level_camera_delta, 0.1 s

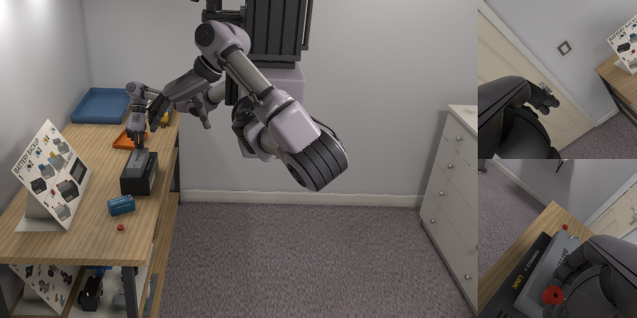R -388 946 1754, -1 100 -1, -2 -1 -100, 16, tips 15 32 124, 22 65 126, 5 61 124, -12 43 56, -28 40 51. L -115 456 955, 0 100 0, 100 0 1, 96, tips 15 12 123, 26 -105 124, 5 -106 125, -16 -106 122, -40 -102 103. Base. Camera 1099, 2 50 87, 100 -4 0

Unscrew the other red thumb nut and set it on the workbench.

R501499500501476499499t500499500i500500500m500500500r500499500l500500500 L500500500500500500500 B500500500
